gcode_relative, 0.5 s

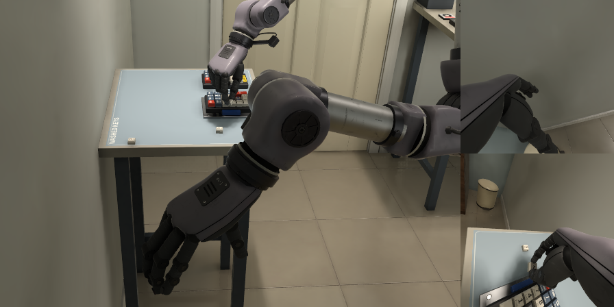R 168 -352 65, 0 0 -100, 87 50 0, 2, tips 15 34 124, 21 59 125, 5 44 64, -12 42 57, -27 39 52. L 487 387 214, 0 0 -100, -100 0 0, 96, tips 15 12 123, 26 -105 124, 5 -106 125, -16 -106 122, -40 -102 103. Base. Camera 656 912 700, -32 -80 -51, -94 35 4

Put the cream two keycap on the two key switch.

T1 G91 G1 X-20.4 Y-18.8 Z0.3 A-0.2 B-0.2 C48.0 S0.0
T1 M100 (little) -0.2 0.9 -0.7
